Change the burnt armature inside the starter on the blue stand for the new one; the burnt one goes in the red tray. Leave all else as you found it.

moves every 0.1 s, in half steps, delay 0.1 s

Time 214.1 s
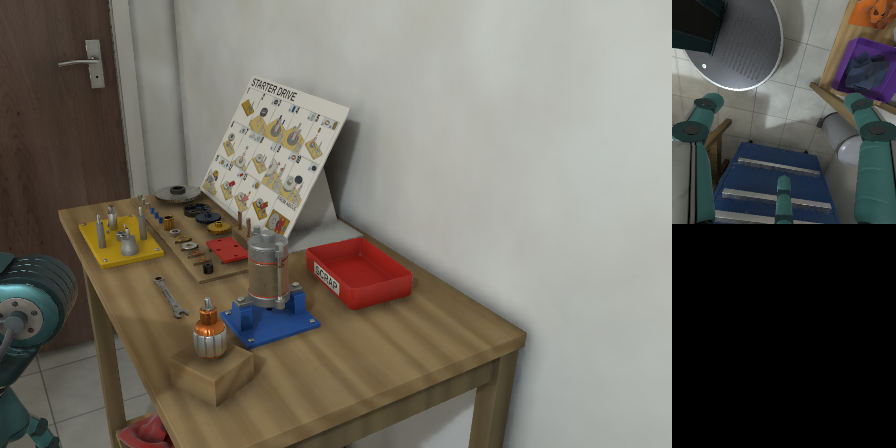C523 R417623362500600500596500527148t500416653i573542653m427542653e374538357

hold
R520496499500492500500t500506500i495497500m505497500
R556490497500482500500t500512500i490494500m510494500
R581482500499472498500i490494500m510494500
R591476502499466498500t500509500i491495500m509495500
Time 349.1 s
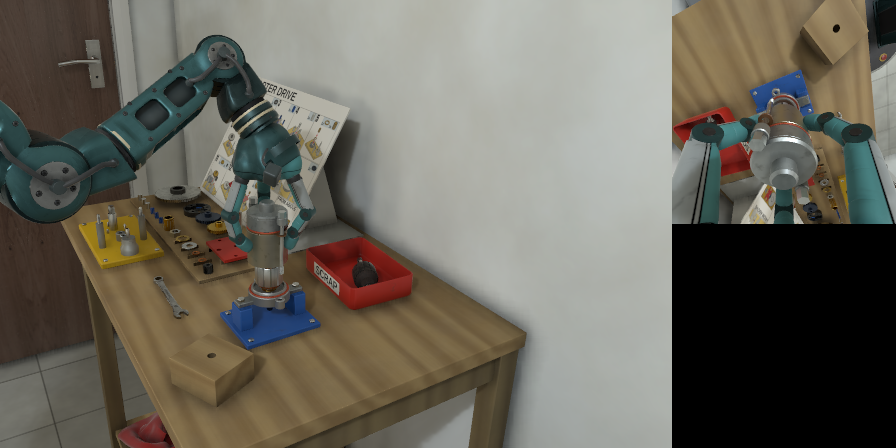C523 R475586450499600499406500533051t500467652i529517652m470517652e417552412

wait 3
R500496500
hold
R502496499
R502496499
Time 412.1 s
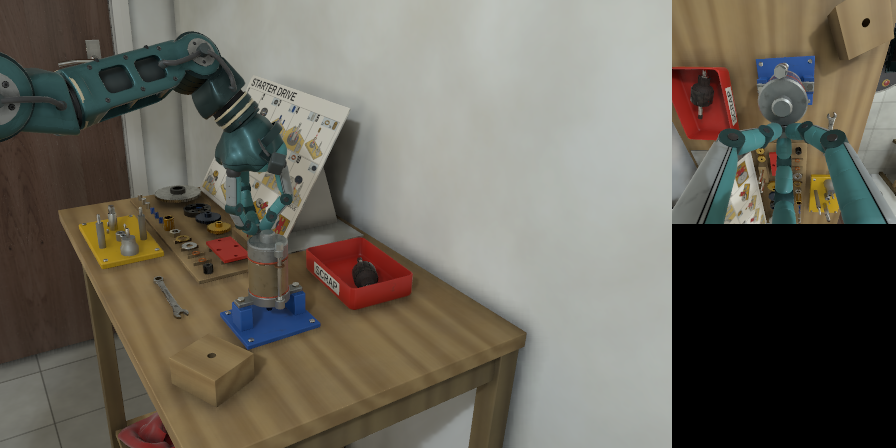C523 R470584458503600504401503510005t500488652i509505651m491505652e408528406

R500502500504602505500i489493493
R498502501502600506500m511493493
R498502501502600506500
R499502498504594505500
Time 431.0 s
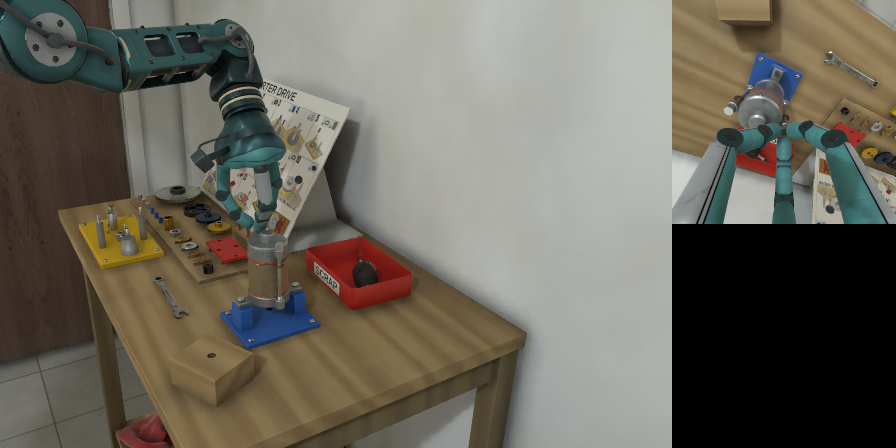C523 R470583457505600506446498584009t500487651i511506652m489506652e418516419

R498502501492380496500t500498501m498501501
R499502498495382497500t500498501
R499500498495380497500
R500500497496384495500
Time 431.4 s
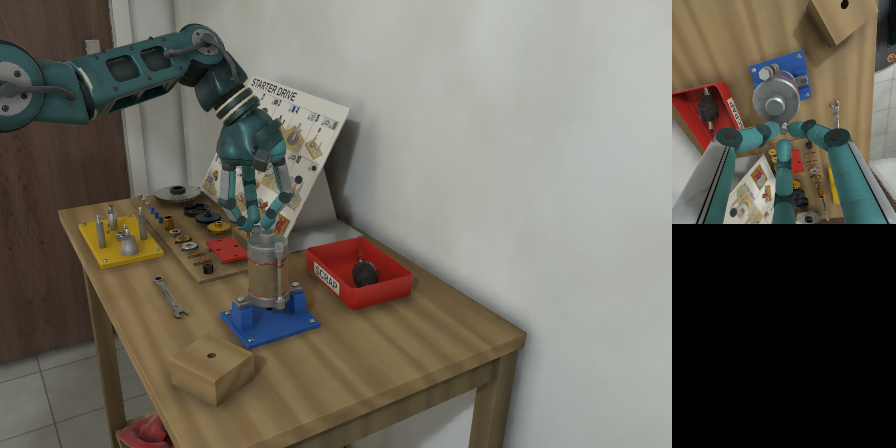C523 R470583457503600504401502513014t500485652i513508652m487508653e409527408

R502500499496388495500t500499500
R502500499498416494500
R503500500499458496500
hold
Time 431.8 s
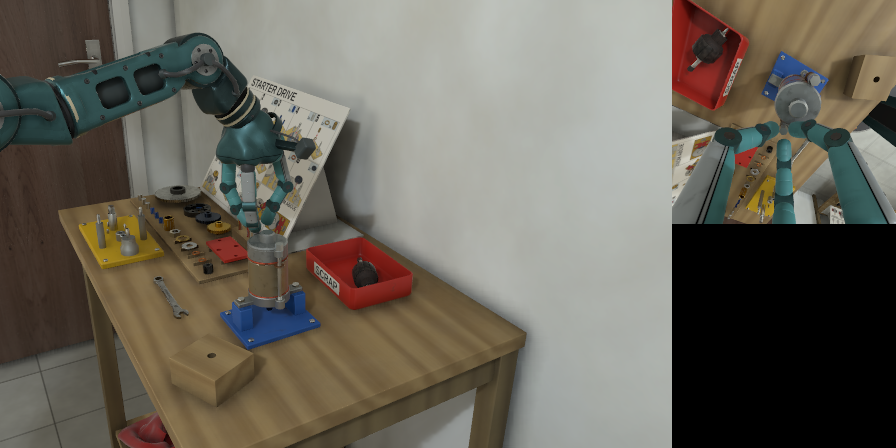C523 R470582457504600504416505447014t500484652i513508652m487508653e407531400

hold
R499500498
R499504498t500504500i497498500m505497499
R500512497
R500514497501522502500t500504500i496498500m504498500
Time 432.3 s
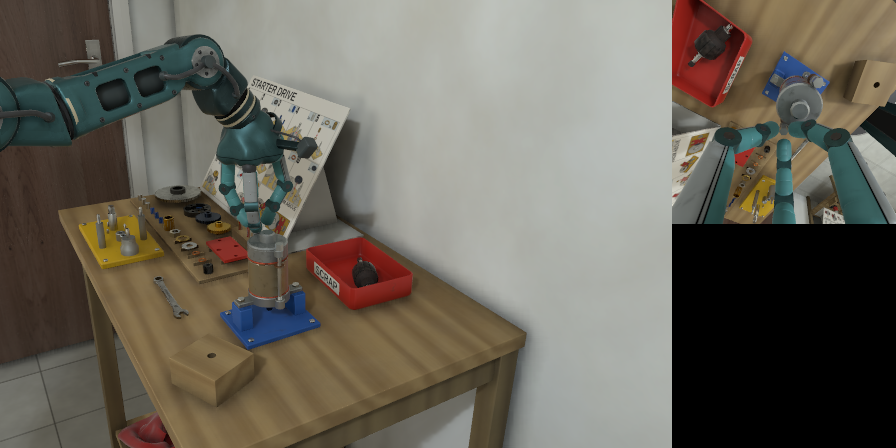C523 R470583457504600503416505445013t500485652i513507652m487507653e407531399

R500510500503560503500t500502499i498499499m502499499
R500504500504588505500t500506497i493496496m509495495
R500504500504598505500t500511494i489494493m515491490
R500504500503600503500t500513493i488493492m516490489
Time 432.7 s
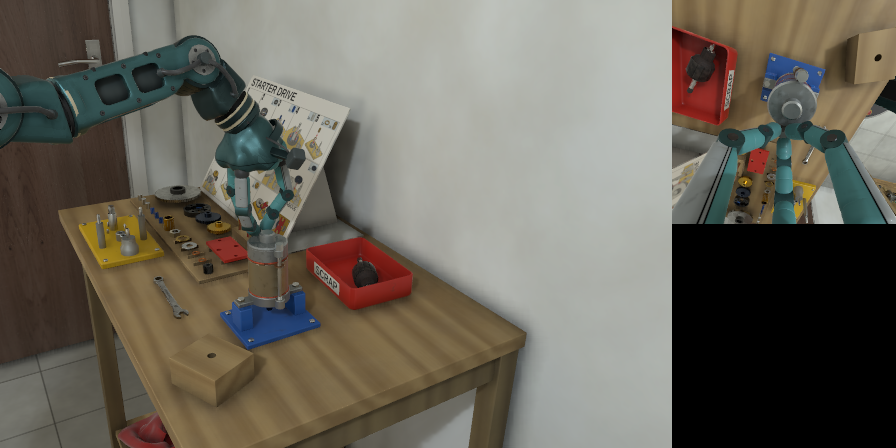C523 R470584457503600505401503487006t500487652i509505651m490506652e408529404

R502502499501600504500
R500502497501600504500i487493492
R500502497501602504500t500510495
R500502497503602503500
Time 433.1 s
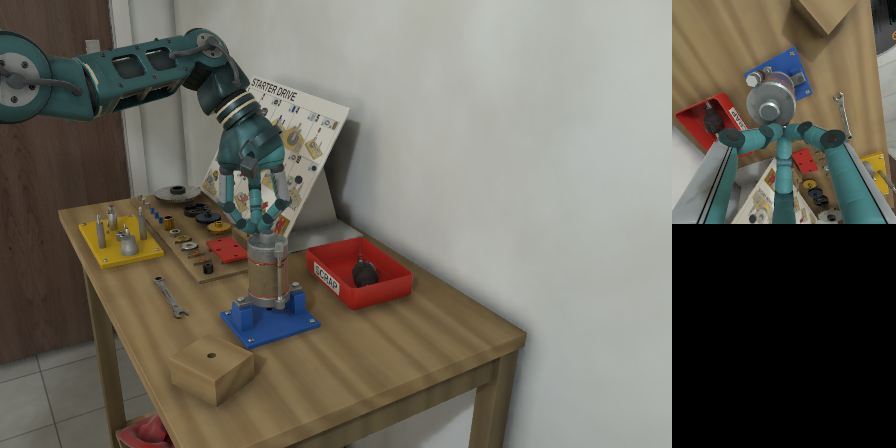C523 R470584457503600505412501548005t500489651i509505651m491505652e412524412

R500502497504600505500
R500502497504594505500
R500502497502586506500
R500502497502578506500t500508496i490494494m512492492
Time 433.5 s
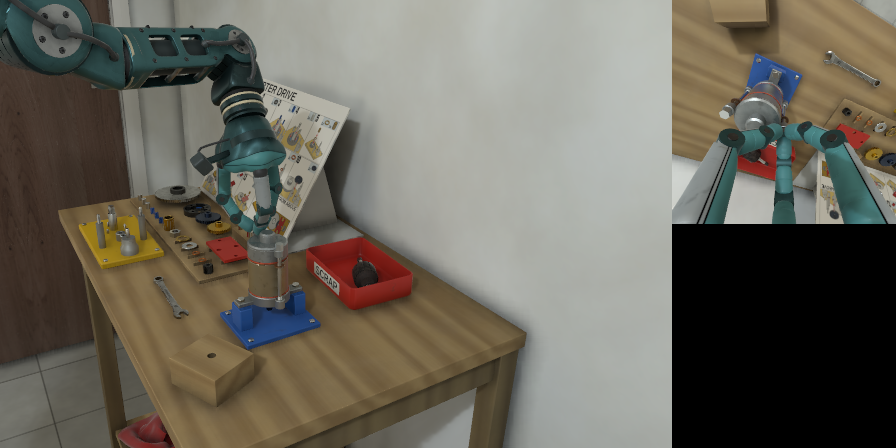C523 R470584457505600504472497596005t500489651i509505651m491505652e423509424

R500496497504550502500t500503499i496498498m505497498
R500488497504518499500t500499500i500500499m499500500
R499482496503488497500t500499500i501500500m499501500
R500480494500468497500t500498500m498501500
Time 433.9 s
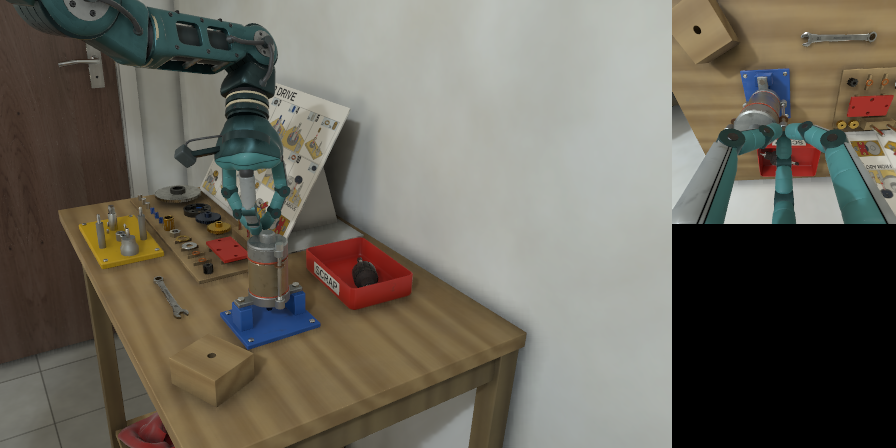C523 R470584457506600505501495600005t500489651i509505651m491505652e425506424

R504486492499446498500i503502501m496502500
R508490488496428498500t500498501i503502502m497502501
R516496479495410497500t500498501i503502501
R521498469495398497500t500498501
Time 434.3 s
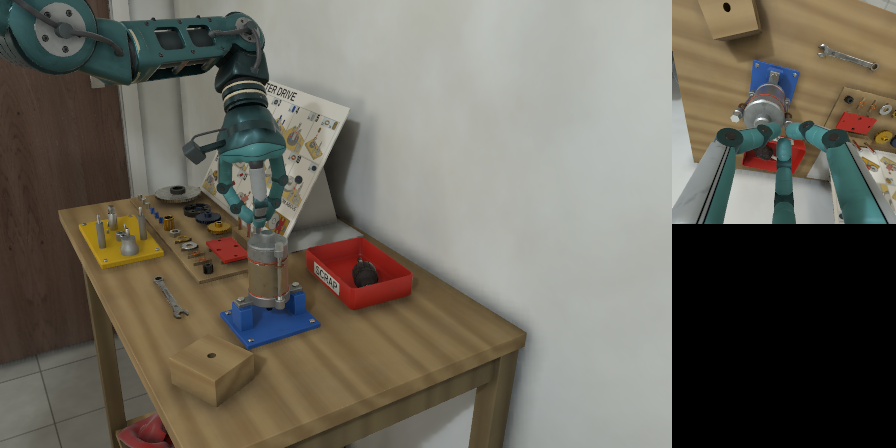C523 R471580455505600506465496594010t500487651i511506651m488507652e420515419

R523500462493394495500
R523500459493394495500t500499500i501501500
R521500463495400497500m499500500
R520500468496410495500
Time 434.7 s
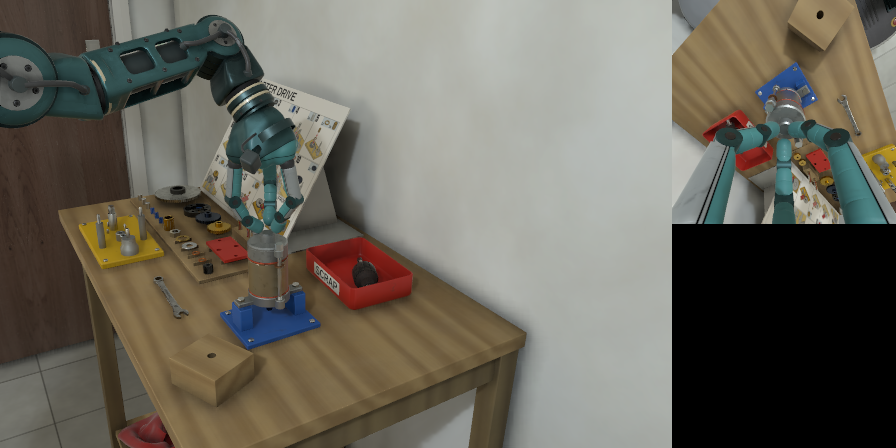C523 R477580447503600504407501536014t500485652i513508652m487508652e411528403

R516504476496420495500
R511508482496430495500
R507508489497442497500
R502510493497452497500
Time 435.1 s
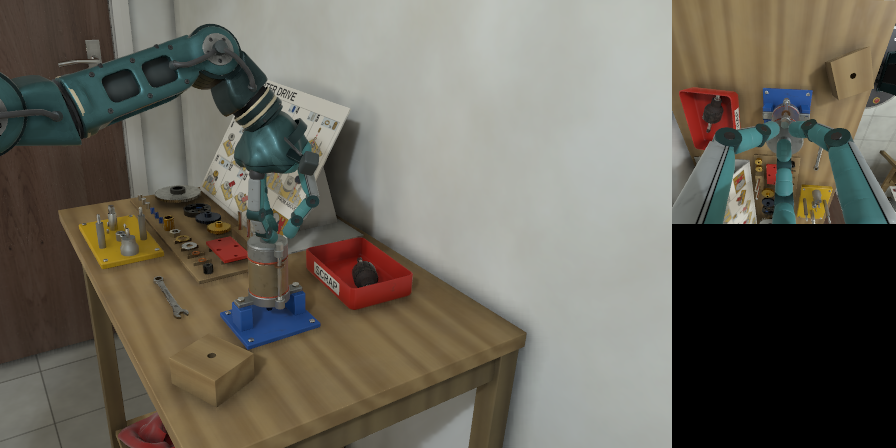C523 R480581443504600504402504482015t500484652i513508652m486508652e409531396

R502510496499464498500
R502508499499474498500
hold
R500502500500496500500
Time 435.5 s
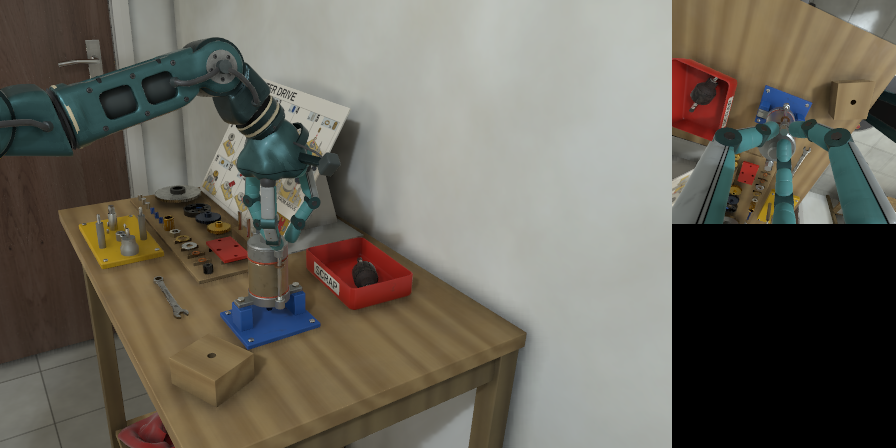C523 R480582442504600503409505460015t500484652i514508652m486508652e409532394

R499500498
hold
hold
hold
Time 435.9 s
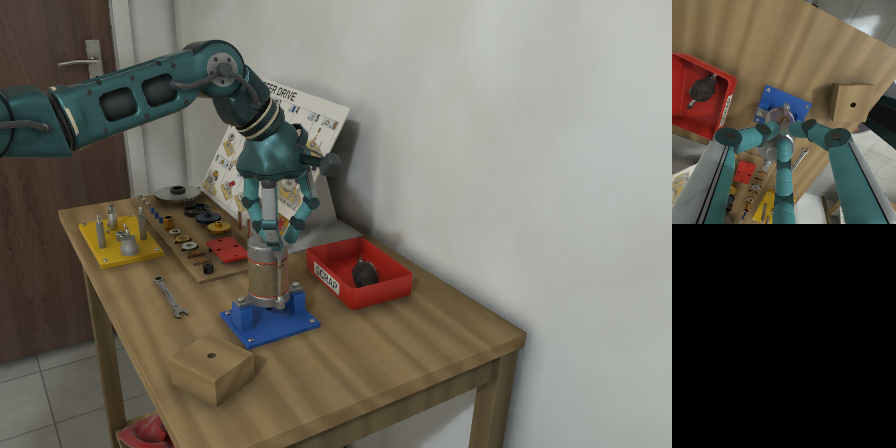C523 R480583442504600503409505458015t500484652i514508652m486508652e409532394

hold
hold
R500500503
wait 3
R500508500t500504500i497498500m504497500
R500514500
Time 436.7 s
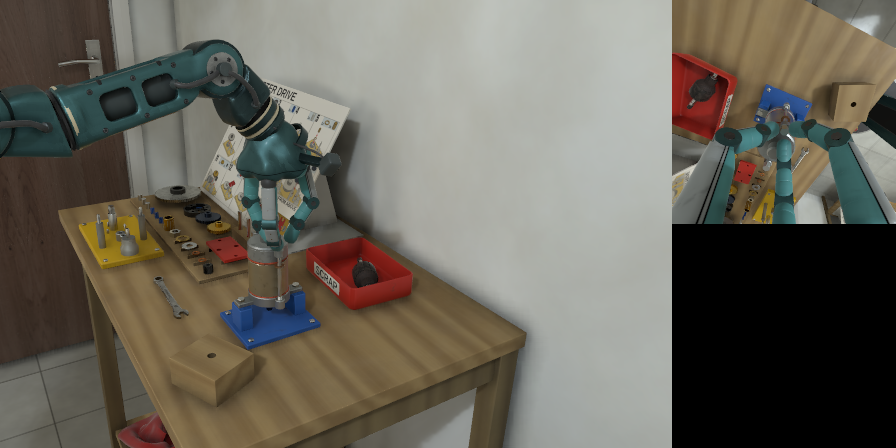C523 R480583442504600503409505458015t500484652i514508652m486508652e409532394

R498512501497500500500t500505500i497498500
R498504501498506501500t500505500i496498500m505497500
R500504500501540502500t500503499i496498498m505497498
R502504499503578503500t500512493i485491490m515491490
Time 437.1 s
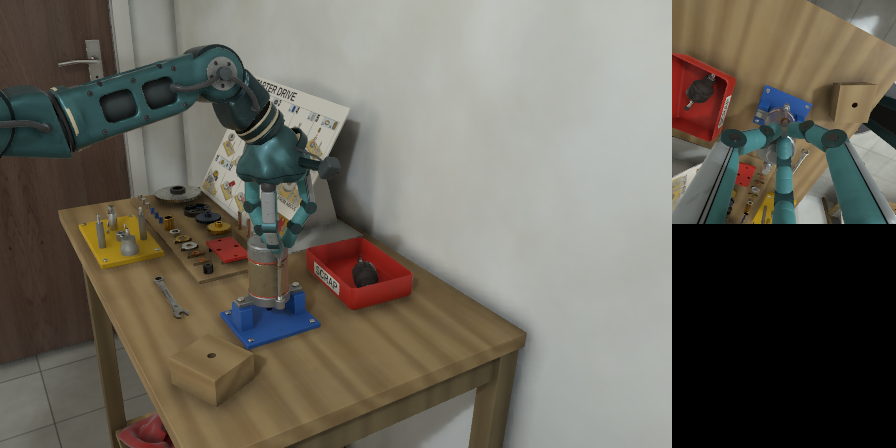C523 R480584443504600503409505459008t500488653i511506653m490506653e409532394

R500506500503598503500t500520487i476486482m524486481
R500504500503602503500t500522485i474485479m527485478
R500504500504602502500t500521486i475485480
R500504500503602503500t500520487i475486481m525486480
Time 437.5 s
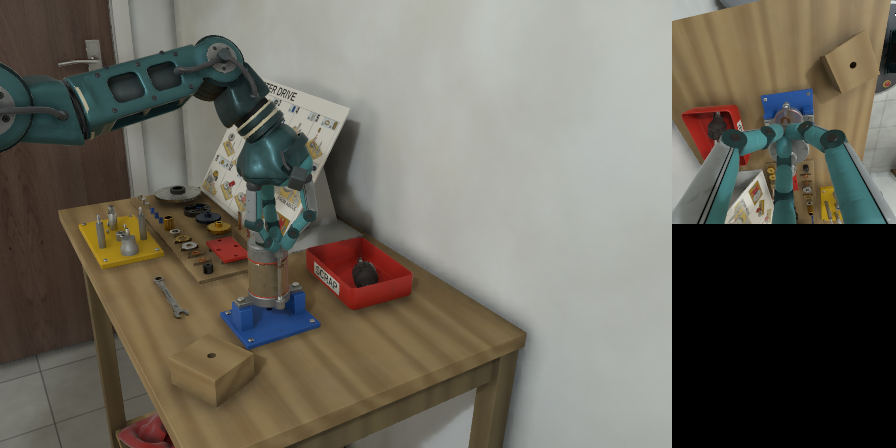C523 R480584443504600503402503521003t500490651i509505651m492505651e411529401

R502508499504602505500t500515491m523487482
R502508499504602505500t500516490m523487481
R502508499504602505500
R500510500502602506500
